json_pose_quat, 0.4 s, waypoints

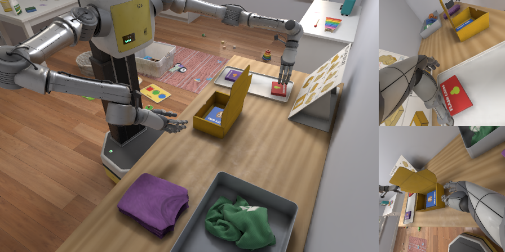R 516 -184 947, -35 90 -26, 84 18 -51, 39, tips 26 88 116, 34 139 119, 6 148 126, -22 140 120. L 696 498 858, 0 -1 -100, -41 91 -1, 104, tips 7 25 126, 25 -127 125, 6 -128 126, -12 -128 122. Base. Camera 1130 -756 1633, -48 55 -68, 75 66 0
{"right": {"position": [0.516, -0.184, 0.947], "rotation": [0.576, -0.611, -0.507, -0.194], "gripper": 0.039, "thumb": [0.026, 0.088, 0.116], "index": [0.034, 0.139, 0.119], "middle": [0.006, 0.148, 0.126], "ring": [-0.022, 0.140, 0.120]}, "left": {"position": [0.696, 0.498, 0.858], "rotation": [0.001, -0.212, 0.977, -0.004], "gripper": 0.104, "thumb": [0.007, 0.025, 0.126], "index": [0.025, -0.127, 0.125], "middle": [0.006, -0.128, 0.126], "ring": [-0.012, -0.128, 0.122]}, "base": [0.000, 0.000, 0.000]}

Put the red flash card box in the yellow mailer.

{"right": {"index": [0.034, 0.138, 0.120], "middle": [0.006, 0.147, 0.126]}, "left": {"position": [0.696, 0.500, 0.777], "rotation": [-0.002, -0.216, 0.976, 0.000], "thumb": [0.007, 0.026, 0.125], "middle": [0.006, -0.127, 0.126]}}
